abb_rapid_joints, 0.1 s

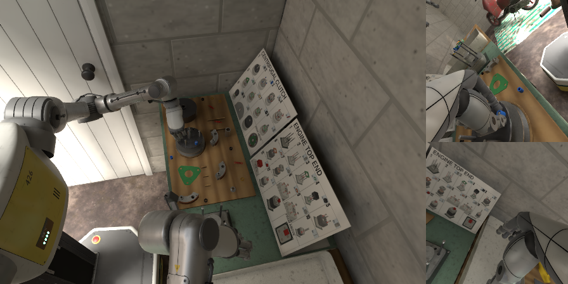R joints 78 53 -54 118 -119 96 -105, 554 -96 344, 0 0 -100, 100 0 0, 104, tips 9 -10 133, 25 112 135, 7 113 135, -11 113 131. L joints -6 44 16 118 82 -93 -69, 432 440 86, 18 2 -98, -13 99 0, 1, tips 17 -38 134, 18 -61 135, 7 -49 67, -11 -47 60. Torso joints 767. Base. Camera 511 -262 1041, 6 57 -82, 100 -7 2
T_ROB_R: MoveAbsJ [78.3,52.9,-53.5,117.7,-118.5,95.8,-104.9], vmax, fine, tool0;
T_ROB_R: g_MoveTo 103.7;
T_ROB_R: Set_thumb [8.8,-10.0,133.1];
T_ROB_R: Set_index [24.9,112.2,134.9];
T_ROB_R: Set_middle [6.5,112.7,135.3];
T_ROB_R: Set_ring [-11.4,113.1,131.4];
T_ROB_L: MoveAbsJ [-6.1,44.0,15.6,118.3,82.3,-92.8,-69.5], vmax, fine, tool0;
T_ROB_L: g_MoveTo 0.7;
T_ROB_L: Set_thumb [16.5,-38.2,133.8];
T_ROB_L: Set_index [17.7,-61.4,134.9];
T_ROB_L: Set_middle [7.4,-48.7,67.4];
T_ROB_L: Set_ring [-10.7,-46.7,59.7];
Set_torso [767.1];
Set_base [0.0,0.0,0.0];

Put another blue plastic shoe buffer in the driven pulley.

T_ROB_L: MoveAbsJ [-6.1,44.0,15.7,118.4,82.4,-92.9,-69.4], vmax, fine, tool0;
T_ROB_L: g_MoveTo 0.0;
T_ROB_L: Set_thumb [16.5,-41.2,133.2];
T_ROB_L: Set_index [17.7,-58.4,134.4];
T_ROB_L: Set_middle [7.4,-48.7,67.3];
T_ROB_L: Set_ring [-10.6,-46.7,59.7];
